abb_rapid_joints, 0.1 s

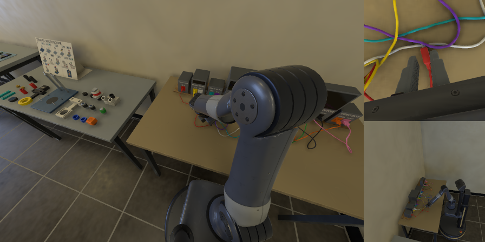R joints -34 30 98 -39 53 103, 476 145 35, 36 -36 -86, -71 -71 1, 20. Torso joints 414. Base. Camera 12 178 592, 58 19 -79, 31 -95 0
MoveAbsJ [-33.8,30.3,97.7,-38.9,52.7,103.0], vmax, fine, tool0;
g_MoveTo 19.9;
Set_torso [414.4];
Set_base [0.0,0.0,0.0];

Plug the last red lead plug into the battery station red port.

MoveAbsJ [-33.6,31.8,98.3,-39.9,50.9,104.4], vmax, fine, tool0;
